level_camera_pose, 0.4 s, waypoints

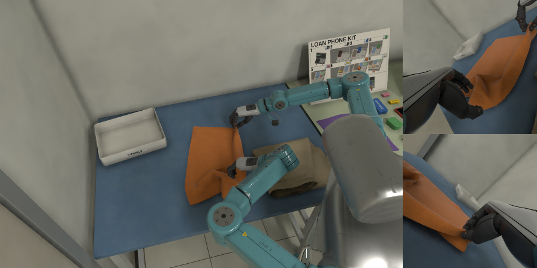R 102 926 868, -42 91 2, -91 -42 3, 0, tips 14 37 125, 21 51 126, 5 53 126. L 104 893 577, -11 99 4, 94 12 -33, 47, tips 15 -16 125, 21 -78 125, 4 -78 125. Base. Camera 1781, -4 75 66, 100 6 0
R525732467458591502409458503000t500500500i500500500m500500500 L526723394489599504594512467047t500500500i500500500m500500500 B500500500

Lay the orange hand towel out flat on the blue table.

Rt506541478i498474485m500486492 L524717390492600503593509465047m500499500
